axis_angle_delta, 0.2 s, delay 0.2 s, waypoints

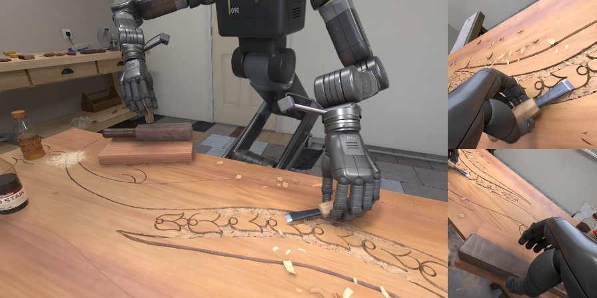R 485 -29 147, -11 28 -95, 72 69 12, 56, tips 15 11 124, 21 82 125, 4 83 126, -12 83 122, -27 85 110. L 450 483 48, 2 -2 -100, -73 -68 0, 25, tips 15 -27 124, 21 -66 125, 4 -66 125, -12 -64 121, -28 -63 109. Camera 846 568 339, -67 -60 -44, -66 75 0

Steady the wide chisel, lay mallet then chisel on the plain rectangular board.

right position: 0.2 -9.2 3.0; rotation: -0.65 -0.21 -0.73 11.6; gripper: 5.6; thumb: 0.0 0.0 0.0; index: 0.0 0.1 0.0; middle: 0.0 -0.1 0.0; ring: 0.0 0.0 0.0; little: 0.0 0.0 0.0
left position: -0.1 -1.4 4.0; rotation: -0.52 0.85 0.00 0.4; gripper: 1.1; thumb: 0.0 -2.8 -1.0; index: -0.1 1.5 -0.4; middle: 0.1 0.8 -0.3; ring: 0.0 0.5 -0.2; little: 0.0 -0.1 0.0
